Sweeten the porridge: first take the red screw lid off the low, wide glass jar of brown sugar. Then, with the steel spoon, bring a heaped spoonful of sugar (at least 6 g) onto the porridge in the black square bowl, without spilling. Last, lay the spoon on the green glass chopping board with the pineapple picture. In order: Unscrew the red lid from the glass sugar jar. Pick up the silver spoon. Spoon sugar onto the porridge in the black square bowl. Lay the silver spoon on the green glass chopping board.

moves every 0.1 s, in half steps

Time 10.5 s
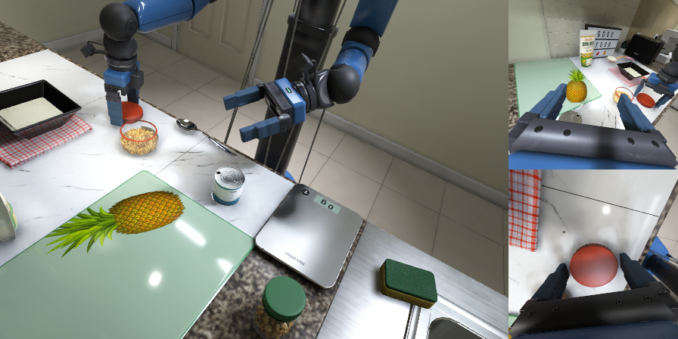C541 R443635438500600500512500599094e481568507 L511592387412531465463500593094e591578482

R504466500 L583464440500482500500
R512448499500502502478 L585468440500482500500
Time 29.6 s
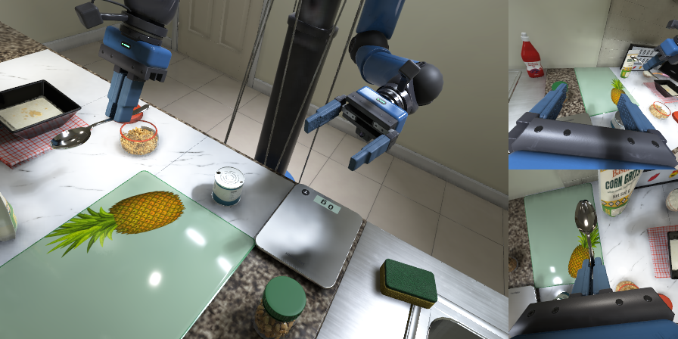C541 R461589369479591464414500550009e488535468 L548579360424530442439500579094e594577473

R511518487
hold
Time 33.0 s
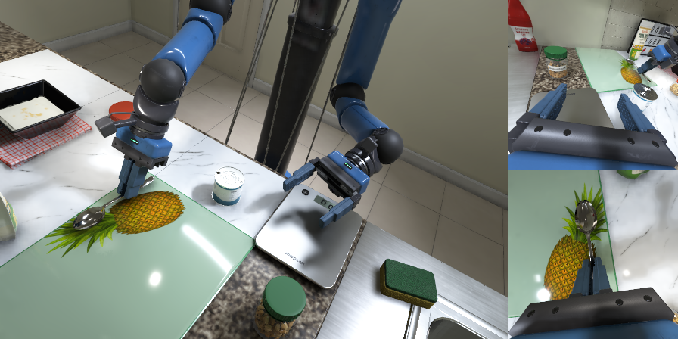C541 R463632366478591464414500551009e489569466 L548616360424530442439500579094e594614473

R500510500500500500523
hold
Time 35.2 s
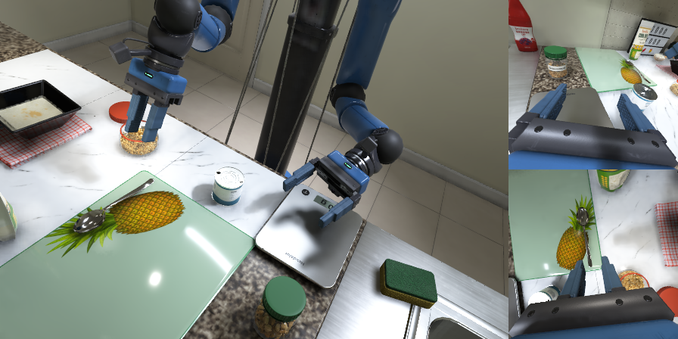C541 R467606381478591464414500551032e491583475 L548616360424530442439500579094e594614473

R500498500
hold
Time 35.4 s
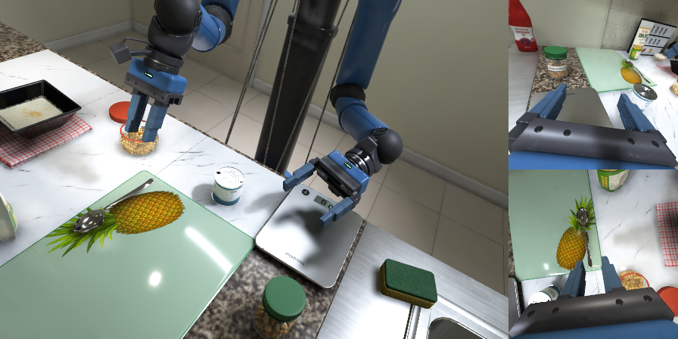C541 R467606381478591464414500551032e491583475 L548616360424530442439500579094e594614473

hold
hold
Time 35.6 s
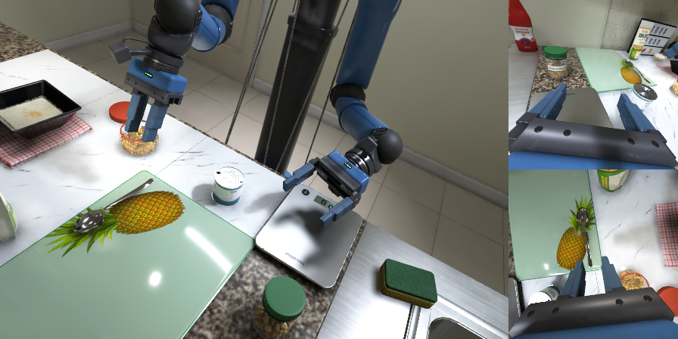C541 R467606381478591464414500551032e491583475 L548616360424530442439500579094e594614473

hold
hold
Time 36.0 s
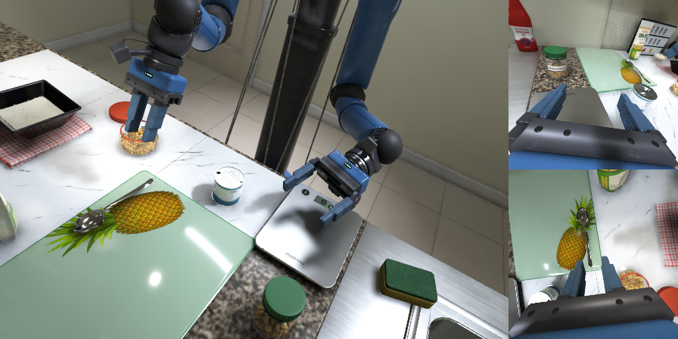C541 R467606381478591464414500551032e491583475 L548616360424530442439500579094e594614473

hold
hold
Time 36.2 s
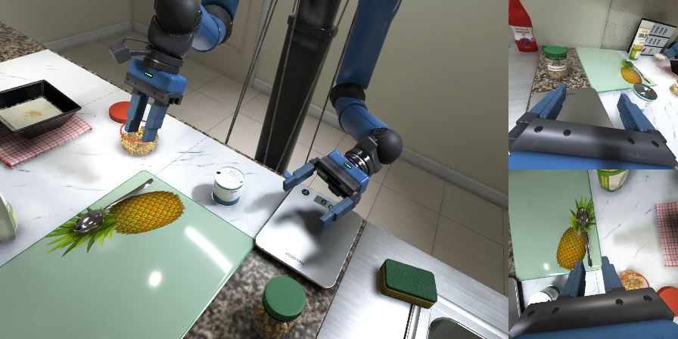C541 R467606381478591464414500551032e491583475 L548616360424530442439500579094e594614473

hold
hold
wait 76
done
